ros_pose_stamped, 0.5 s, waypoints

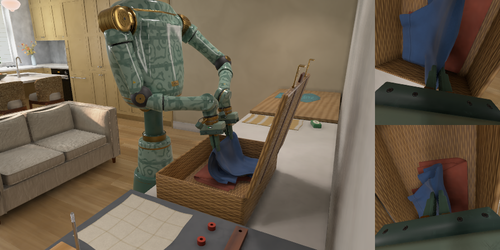R 381 -40 938, 21 0 -98, -98 -3 -21, 8. L 379 124 941, 21 0 -98, -98 -2 -21, 7. Base. Camera 842 -1071 1405, -49 82 -30, 86 51 -1
right_pose: {position: {x: 0.3810, y: -0.0395, z: 0.9377}, orientation: {x: -0.713, y: 0.693, z: -0.074, w: 0.074}}
right_gripper: {position: 0.0076}
left_pose: {position: {x: 0.3787, y: 0.1240, z: 0.9413}, orientation: {x: -0.712, y: 0.695, z: -0.072, w: 0.074}}
left_gripper: {position: 0.0073}
base: {forward: 0.0000, left: 0.0000, turn_left: 0.000}

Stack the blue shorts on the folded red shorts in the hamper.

right_pose: {position: {x: 0.3328, y: -0.0468, z: 0.8981}, orientation: {x: -0.716, y: 0.697, z: -0.037, w: 0.034}}
right_gripper: {position: 0.0058}
left_pose: {position: {x: 0.3308, y: 0.1166, z: 0.8999}, orientation: {x: -0.717, y: 0.695, z: -0.036, w: 0.036}}
left_gripper: {position: 0.0053}
base: {forward: 0.0000, left: -0.0002, turn_left: 0.000}
